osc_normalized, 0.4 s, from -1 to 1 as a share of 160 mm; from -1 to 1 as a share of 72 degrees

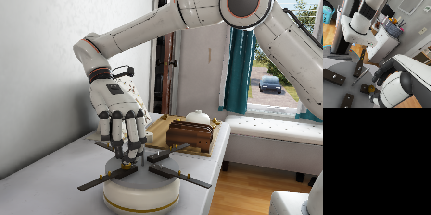R 558 -100 147, -4 7 -100, -69 72 8, 29, tips 21 41 177, 34 92 178, 9 91 178, -14 57 94, -30 56 84. Base. Camera 408 570 432, 9 -97 -23, -99 -10 5

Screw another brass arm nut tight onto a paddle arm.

[0.273, -0.265, 0.160, -0.022, -0.117, 0.136, 0.57, 0.000, 0.000, 0.000, 0.000, 0.000, 0.000, 0.000, 0.000, 0.000, 0.000, 0.000, 0.000, 0.000, 0.000, 0.000, 0.000, 0.000, 0.000]
